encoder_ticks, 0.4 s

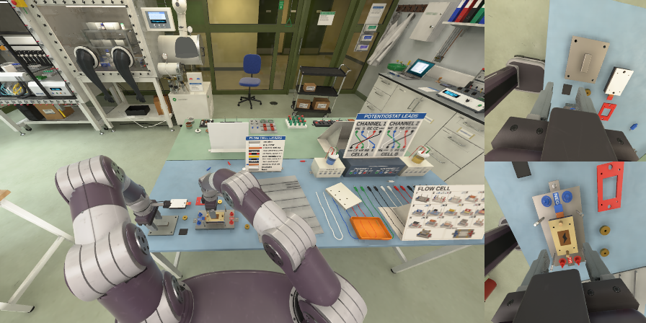R joints -40 58 15 62 0 44 -50, 457 140 116, 0 0 -100, 100 0 0, 64. L joints 33 24 36 95 0 25 57, 372 392 152, 0 1 -100, 100 0 0, 44. Torso joints 838. Base. Camera 25 2 868, 72 -1 -69, -1 -100 0
1598,2705,2224,2752,2049,2554,1473,64,2423,2322,2452,3126,2045,2334,2702,44,838,0,0,2048

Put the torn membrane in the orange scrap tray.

1593,2746,2231,2730,2044,2525,1476,64,2423,2323,2452,3125,2045,2334,2702,44,838,0,0,2048
